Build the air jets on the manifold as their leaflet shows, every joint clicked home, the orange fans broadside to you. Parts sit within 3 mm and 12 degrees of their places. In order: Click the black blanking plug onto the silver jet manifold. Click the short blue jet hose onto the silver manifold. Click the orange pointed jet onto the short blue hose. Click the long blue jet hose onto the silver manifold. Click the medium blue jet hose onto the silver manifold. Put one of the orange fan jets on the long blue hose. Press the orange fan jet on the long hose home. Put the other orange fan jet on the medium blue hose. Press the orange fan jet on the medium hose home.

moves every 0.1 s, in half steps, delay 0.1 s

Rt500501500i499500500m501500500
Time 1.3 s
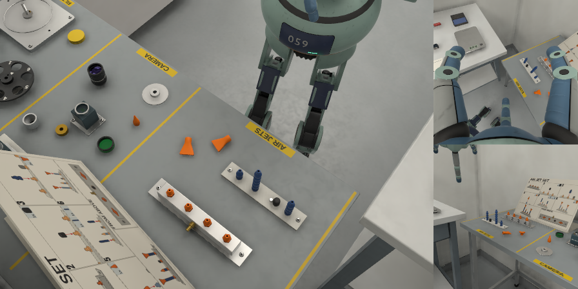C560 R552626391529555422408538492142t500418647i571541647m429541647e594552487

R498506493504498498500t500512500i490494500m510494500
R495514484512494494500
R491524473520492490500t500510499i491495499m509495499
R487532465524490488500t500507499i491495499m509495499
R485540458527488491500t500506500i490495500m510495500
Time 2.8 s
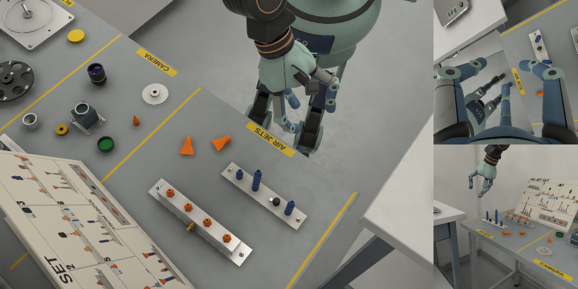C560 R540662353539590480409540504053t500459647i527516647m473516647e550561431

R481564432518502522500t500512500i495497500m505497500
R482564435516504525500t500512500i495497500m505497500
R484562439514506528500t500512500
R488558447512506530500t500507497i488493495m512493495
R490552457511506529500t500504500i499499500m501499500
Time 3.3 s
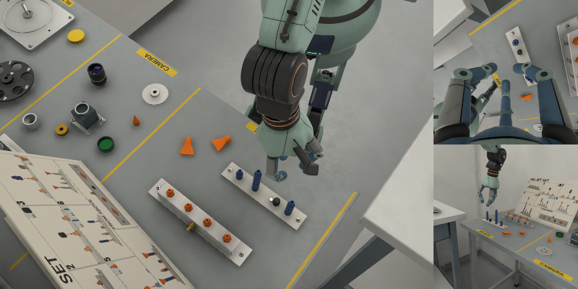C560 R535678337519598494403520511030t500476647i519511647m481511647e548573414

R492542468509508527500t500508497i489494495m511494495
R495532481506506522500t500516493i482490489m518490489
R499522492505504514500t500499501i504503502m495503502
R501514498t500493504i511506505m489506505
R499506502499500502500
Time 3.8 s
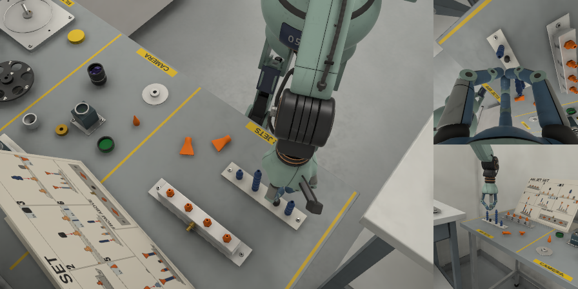C560 R533688331500600501402500517017t500482645i513508645m486508645e551583404

hold
hold
R500500500
hold
R500512500
R500532500
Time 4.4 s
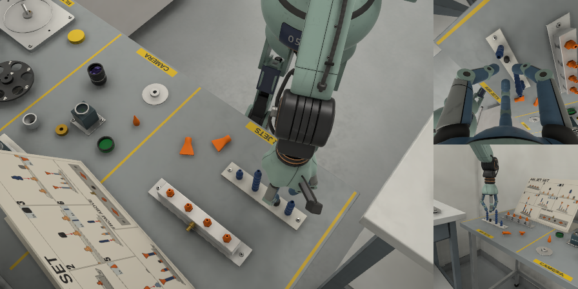C560 R533689332500600500401500517027t500478647i518511646m482510646e551583404

R498548499
R498556499
R498554499499500502500
R499544502
R499528502
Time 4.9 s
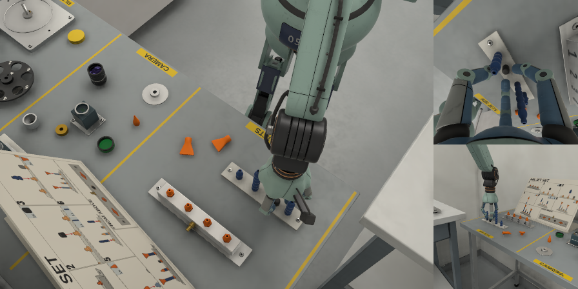C560 R532702331500600500401500517027t500478647i518511646m482510646e550589399

R500512500
R500502500
hold
Rt500502500
Rt500505500i496498501m504498501
Rt500505500i496498500m504498500
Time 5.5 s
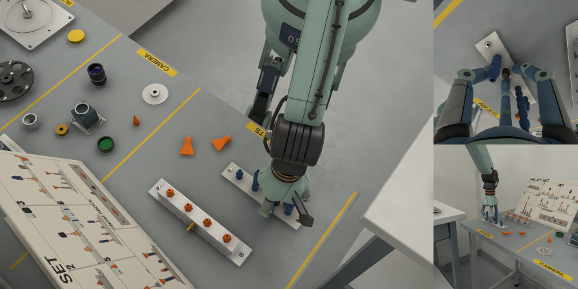C560 R532704331500600500401500517026t500479647i518511646m482510646e550590399

Rt500505500i496497500m504498500
Rt500505500i495497500m505497500
Rt500505500
Rt500505500i495497500m505497500
Rt500500499i499500499m506497499
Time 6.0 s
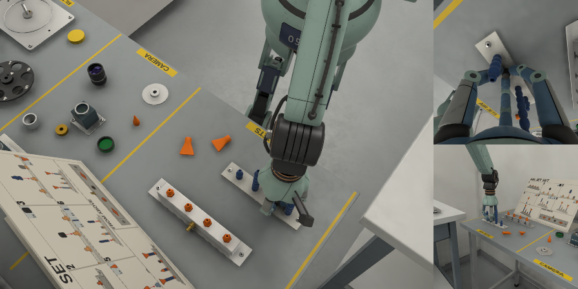C560 R532704331500600499401500517013t500487648i513507648m487507648e550590399

Rt500503498i497498498m503498498
R500502500t500507496i491495495m508496495
Rt500511495i487492493m512493493
Rt500509496i489493494m510495494
hold
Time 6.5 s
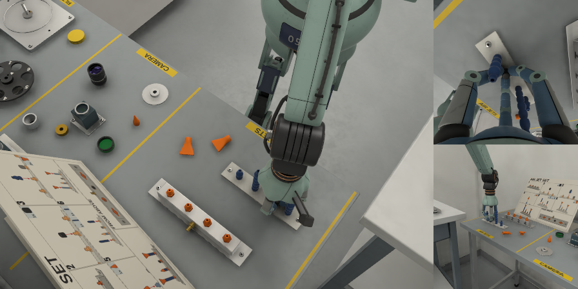C560 R532704331500600500401500517010t500488646i512507647m488506647e550590399

Rt500509496m511495494
hold
Ri489493494
R498484499m512494494
R498458499t500510496
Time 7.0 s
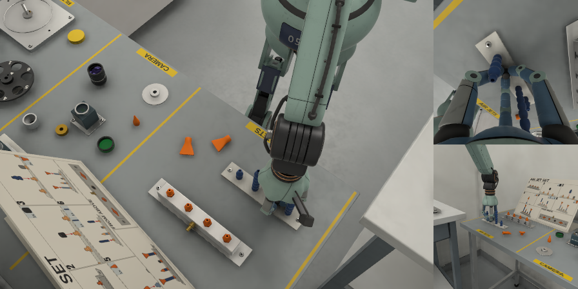C560 R532703331500600500401500517010t500488647i511507647m488506646e550589399

R488434499i488492493
R477420497t500510495m512494493
R455424493m513493493
R433438491t500511494i487491492m513493492
R416462491i486491492m514492492
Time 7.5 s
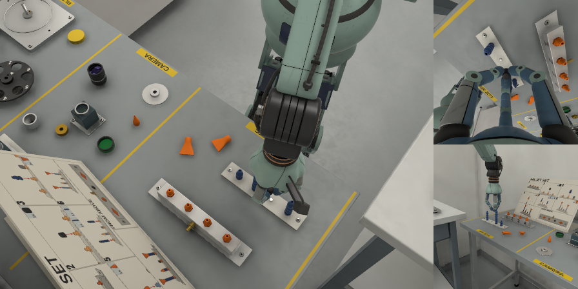C560 R523684330499600499401500517010t500488647i512507647m489507647e547584404

R407484489
R403498488
R401502487
R406508488
R412514490
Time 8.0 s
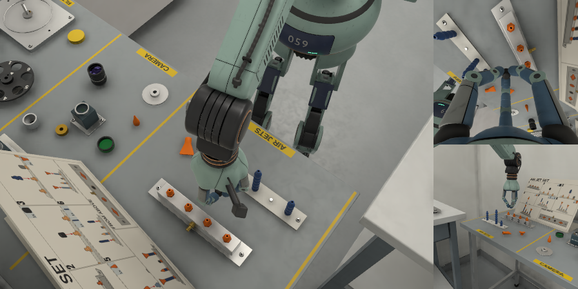C560 R497682327500600500401500517009t500488646i512507647m489507646e535595401

R434528494
R460544497
R484540498
R496524499
R500508500
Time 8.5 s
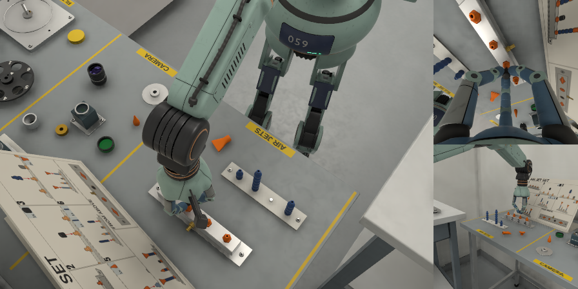C560 R487691327500600500401500517009t500488646i512507647m489507646e529605399

hold
hold
R502508501499500502500t500513493i484489489m516491490
R502514501t500516492i480487487m519489488
R502514501499500502500t500516491i480486486m520489487
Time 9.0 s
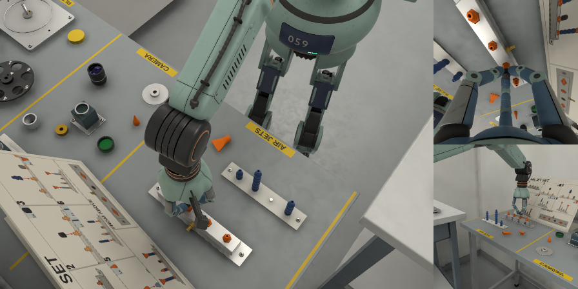C560 R487693327499600499401499517009t500489646i511507647m489506646e529604399

R500514500
R500516500
R500522500
R500528500
R500532500
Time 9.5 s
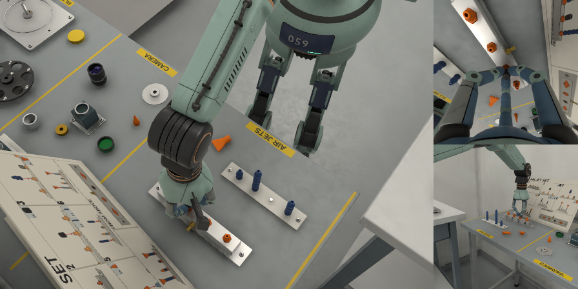C560 R487695327498600498401498517009t500489646i511506646m489507646e529605398

hold
Ri480488487m520488487
R500524500501500498500
hold
R500522500
R500514500
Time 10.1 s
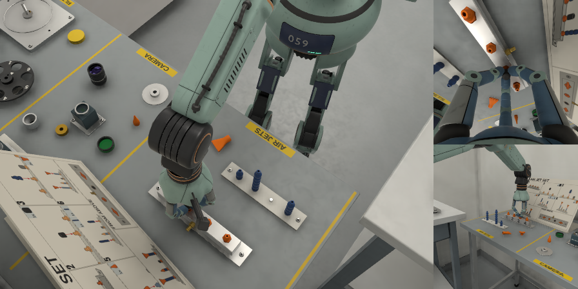C560 R487696327498600498401498517008t500489646i511507646m490506646e529605398

R500506500
R500500500
R500496500
R500496500
hold
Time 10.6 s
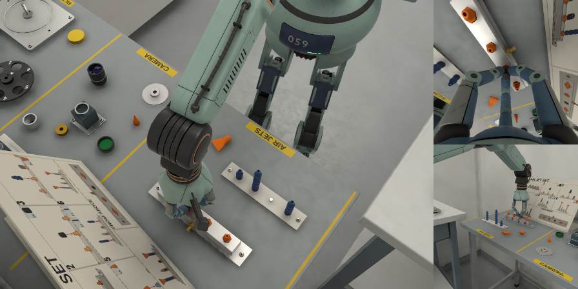C560 R487695327499600499401499517009t500488646i511507646m489506646e529605399

hold
R500498500t500508496i489494494m510494494
R500500500t500501500i499500500m501500500
Rt500498500i502501500m498501500
R502494501t500496500i504502500m497502500
R502474501t500491499i507504499m493504499
R508452503m493504500
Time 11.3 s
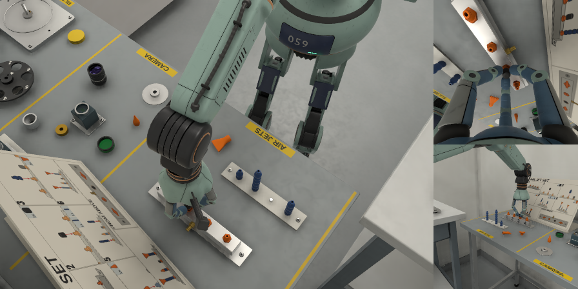C560 R487693327498600499401499517019t500483647i516509647m486508646e529604399

R522448517495496504500t500495500i504502500m495503500
R541460532491490505500
R559474548485488509500
R570488557484486511500
R573494559484484511500
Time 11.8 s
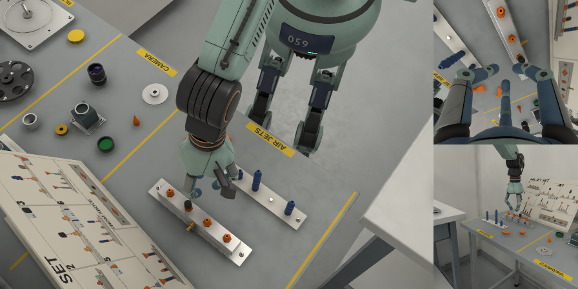C560 R499683336492599488401494509029t500478646i519511646m481511646e539580411

R571502558483482512500
R559514548484484511500
R545528537485486509500
R526542522488488506500
R513548513491490505500
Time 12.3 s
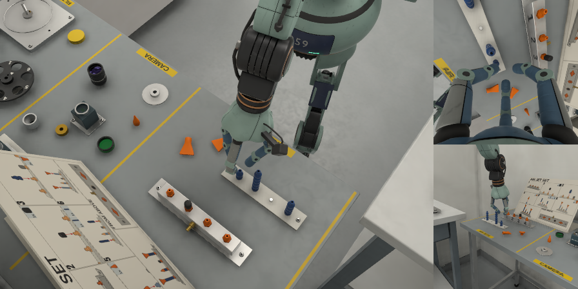C560 R513689346486595471401484496029t500478646i519511647m481511646e547569420

R505536506495494504500
R502518501
hold
hold
hold
R500520500
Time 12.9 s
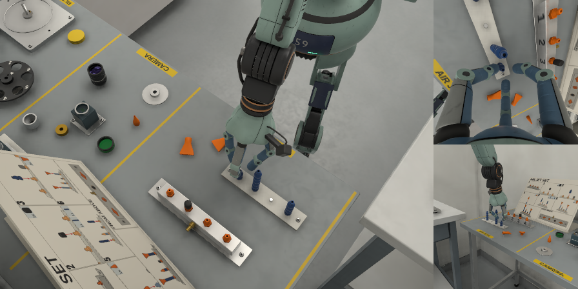C560 R514694347485594469402483494029t500478646i519511647m481511646e547570418

R500540500
R500544500
R500536500498500499500
R500520500
R500508500
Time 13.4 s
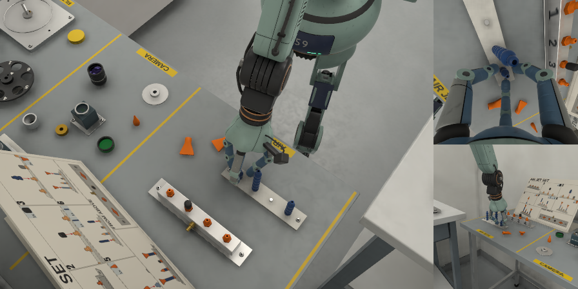C560 R514702347486594469402483494029t500478646i519511647m481511646e544575414

hold
hold
Rt500505500i496498500m503498500
hold
Rt500505500i496498500m504498500
Rt500505500i496498500m504498500
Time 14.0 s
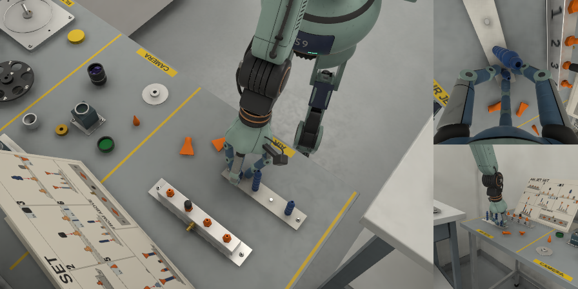C560 R514703347486594468402483494022t500482647i517510647m483510646e544575414

Rt500505500i496498500m504498500
Rt500505500i496497500m504498500
Rt500505500i495497500m504498500
Rt500501500i499499500m500499500
Rt500506496i492495495m507495496
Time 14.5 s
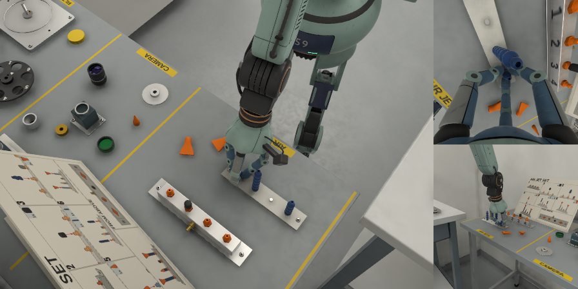C560 R514703347486594468402483494013t500487648i513508648m487508647e544575414

Rt500512493i484491490m515491491
Rt500517490i480488486m520489487
Rt500516491
Ri482489488
hold
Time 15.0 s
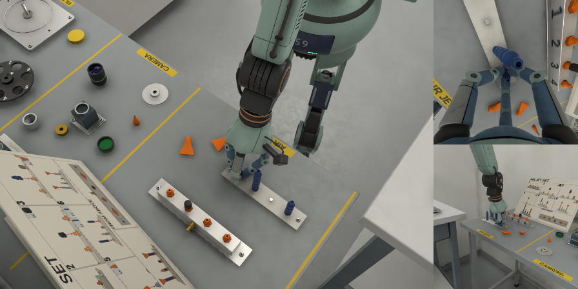C560 R514703347486594468402483494009t500488646i511506646m488507646e544575414

hold
R498474499
R495446491
R482438468503500500500
R467442444504500498500
R457458428505500496500
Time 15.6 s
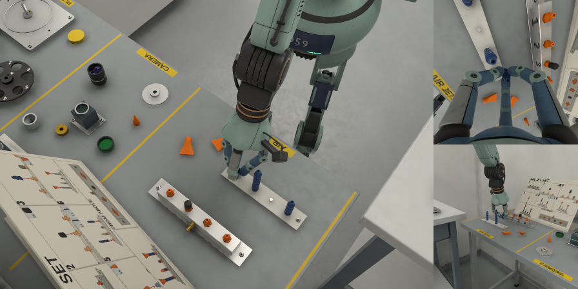C560 R511692342486594469402483494009t500489646i511506646m488507646e545572417

R453468418507500498500
R451474416506500499500
R454480422504500498500
R466506443504500498500
R479530466503500500500
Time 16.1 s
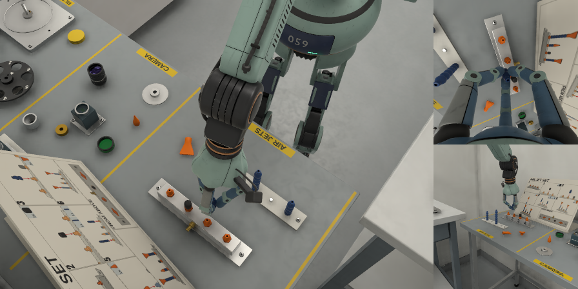C560 R498685321489596476401487493009t500489646i511506646m488507646e539586405

R491528483
R496516495500500500500
hold
hold
hold
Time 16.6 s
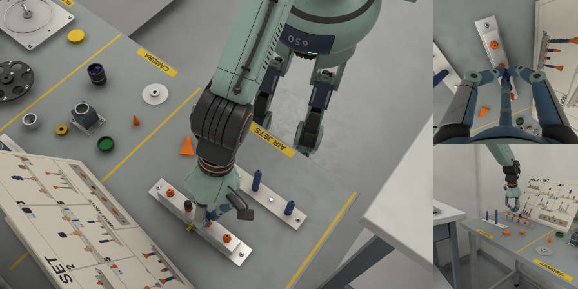C560 R496690319489597476401487493009t500489646i511506646m488507646e537591403

R503504500505500504500
R504506498509500505500
R502508497508500503500
R501508498i483490489m518488487
R500512500
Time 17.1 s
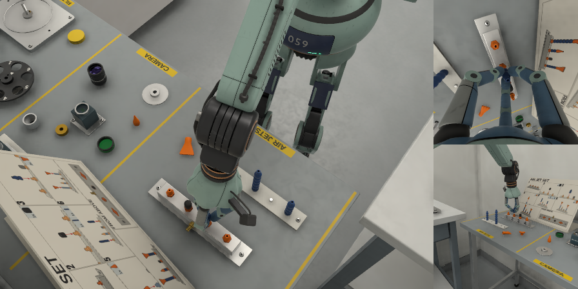C560 R497691318486597481401485492009t500489646i511506646m488507646e538593401

R500514500
R500516500t500513493i486491491m515490490
R498520499t500511495i489493494m513492493
R498522499t500511494i488492493m514491491
R500528497t500513493i486491492m516490490
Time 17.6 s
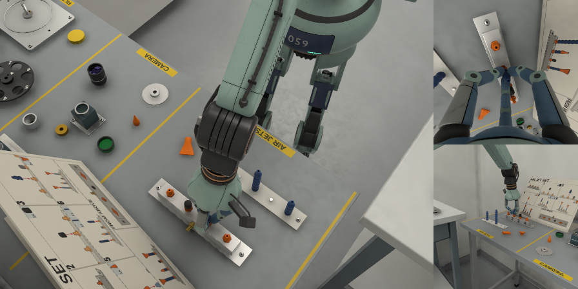C560 R497694318486597480402484492009t500489646i511507646m488507646e538594400

R498530496t500514492i482490488m517490489
Rt500515492i482489488m518489489
hold
Rt500514493
R497522498
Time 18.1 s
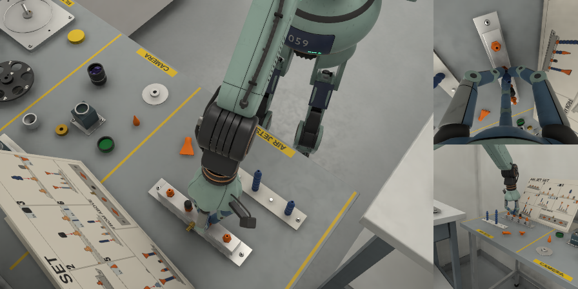C560 R497694318486597480402484492009t500490645i510507645m488507645e538595400

R498516499
R498506499
R498500499
R498494499
hold
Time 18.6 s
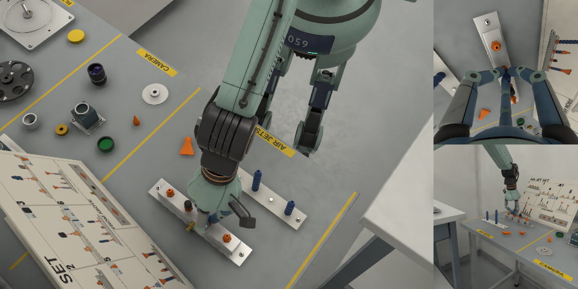C560 R497694318487597481401485492009t500489645i511507645m488507645e538594400

Rt500512494i485491491m516491491
R500496500t500514492i483490489m518490489
Rt500515492i482489488m519490488
Rt500512494i486492491m515492491
R500498500t500504499i495497498m505497498
Rt500499500i501501500m499500500
Rt500497500i503502500m497502500
R500494500t500495499i504502499m496503499
